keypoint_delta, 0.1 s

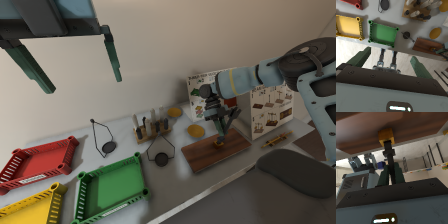R 258 416 331, 29 64 -71, 92 0 38, 16. L -163 97 208, 0 100 0, 92 0 39, 110. Base. Camera 553, 0 66 75, 100 0 0

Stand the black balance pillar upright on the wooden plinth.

R500505500514500506486500494 L500500500 B500500500
